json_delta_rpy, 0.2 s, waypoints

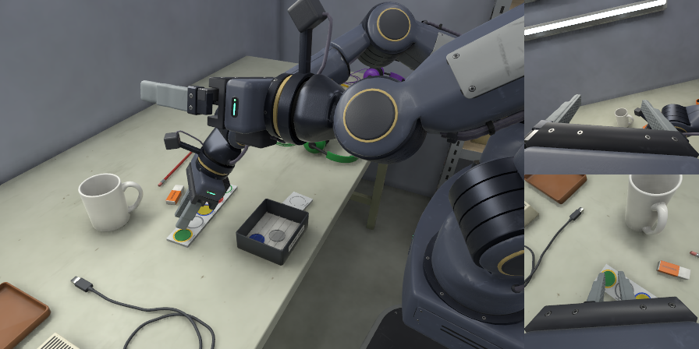R 552 307 793, 33 44 -84, 79 -62 -1, 23. L 406 362 1107, 100 6 -7, 4 -96 -29, 110. Camera 89 635 1269, 51 -64 -57, -79 -61 -2

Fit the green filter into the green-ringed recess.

{"right": {"position": {"x": -2.9, "y": 3.2, "z": -6.2}, "rotation": {"roll": 0.4, "pitch": -0.3, "yaw": 0.0}, "grip": 0.41}, "left": {"position": {"x": 0.1, "y": -0.3, "z": -0.2}}}
